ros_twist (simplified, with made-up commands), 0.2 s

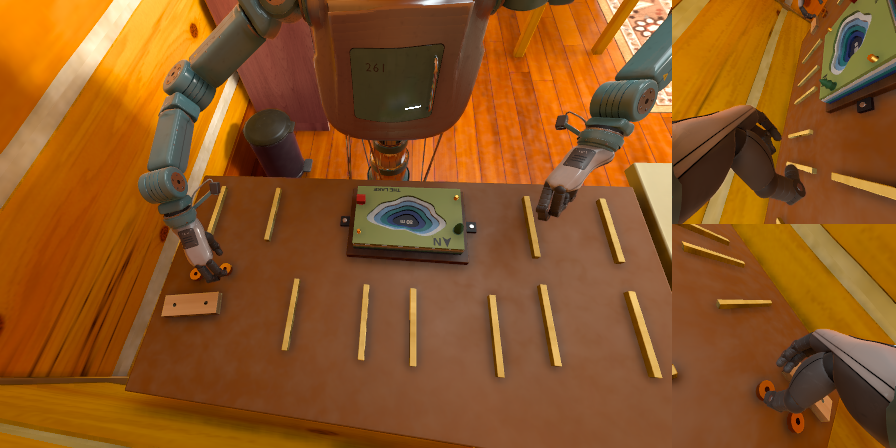R 539 -405 64, 0 1 -100, 94 35 1, 41, tips 15 19 124, 23 75 125, 6 75 125. L 416 328 139, 45 10 -89, -65 72 -24, 28, tips 16 -17 107, 16 -76 107, 6 -43 74. Base. Camera 745 -11 722, -44 -16 -89, -11 99 -12

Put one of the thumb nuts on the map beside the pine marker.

right_twist: {linear: {x: 0.005, y: -0.021, z: -0.031}, angular: {x: -0.04, y: 0.02, z: -0.05}}
right_gripper: {position: 0.041}
right_thumb: {thumb_x: 0.000, thumb_y: 0.000, thumb_z: 0.000}
right_index: {index_x: 0.000, index_y: 0.000, index_z: 0.000}
right_middle: {middle_x: 0.000, middle_y: 0.000, middle_z: 0.000}
left_twist: {linear: {x: 0.000, y: 0.000, z: 0.000}, angular: {x: 0.00, y: 0.00, z: 0.00}}
left_gripper: {position: 0.028}
left_thumb: {thumb_x: 0.000, thumb_y: 0.000, thumb_z: 0.000}
left_index: {index_x: 0.000, index_y: 0.000, index_z: 0.000}
left_middle: {middle_x: 0.000, middle_y: 0.000, middle_z: 0.000}
cmd_vel: {linear: {x: 0.000, y: 0.000}, angular: {z: 0.00}}
